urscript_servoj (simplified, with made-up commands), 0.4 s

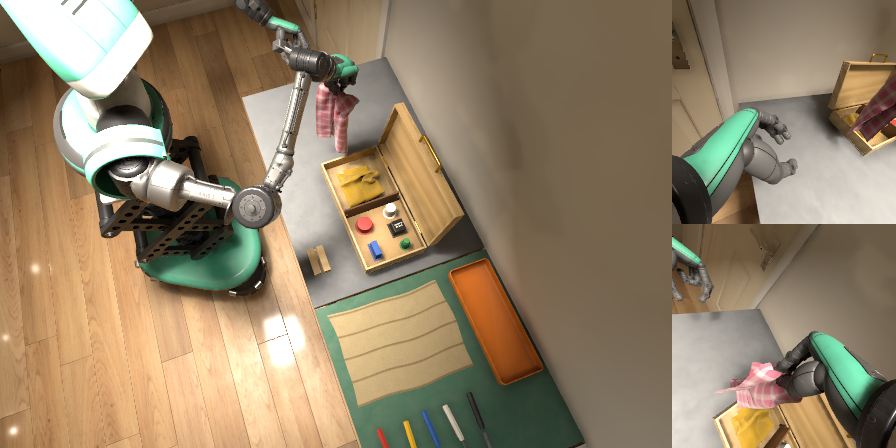R joints 90 40 -55 96 72 -84 14, 575 -122 320, 5 -4 -100, 83 56 2, 0, tips 12 39 124, 24 46 124, 5 51 125, -10 43 56, -22 42 51. L joints 66 69 -66 109 93 -32 40, 538 147 166, -4 -71 -70, -100 8 -3, 32, tips 15 -24 124, 23 -71 126, 6 -70 126, -10 -40 67, -21 -39 60. Torso joints 231. Base. Camera 311 -826 1230, 13 35 -93, 94 -34 0
right: servoj([1.5649, 0.7031, -0.9553, 1.6687, 1.2512, -1.4706, 0.2459])
right: rq_move(255)
right: set_thumb([0.012, 0.039, 0.124])
right: set_index([0.024, 0.046, 0.124])
right: set_middle([0.005, 0.051, 0.125])
right: set_ring([-0.010, 0.043, 0.056])
right: set_little([-0.022, 0.042, 0.051])
left: servoj([1.1507, 1.2024, -1.1536, 1.9014, 1.6239, -0.5515, 0.6906])
left: rq_move(170)
left: set_thumb([0.015, -0.024, 0.124])
left: set_index([0.023, -0.071, 0.126])
left: set_middle([0.006, -0.070, 0.126])
left: set_ring([-0.010, -0.040, 0.067])
left: set_little([-0.021, -0.039, 0.060])
set_torso([0.231])
set_base([0.000, 0.000, 0.0000])

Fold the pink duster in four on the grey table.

right: servoj([1.6275, 0.5957, -1.0141, 1.7016, 1.0871, -1.6007, 0.6514])
right: rq_move(254)
right: set_thumb([0.019, 0.073, 0.106])
right: set_index([0.017, 0.030, 0.116])
right: set_middle([0.005, 0.036, 0.116])
right: set_ring([-0.011, 0.043, 0.056])
left: servoj([1.1283, 1.1672, -1.1650, 1.9082, 1.5376, -0.4625, 0.8859])
left: rq_move(168)
left: set_thumb([0.015, -0.023, 0.124])
left: set_index([0.023, -0.071, 0.125])
left: set_middle([0.006, -0.071, 0.126])
left: set_little([-0.021, -0.039, 0.059])
set_base([0.000, 0.000, 0.0002])
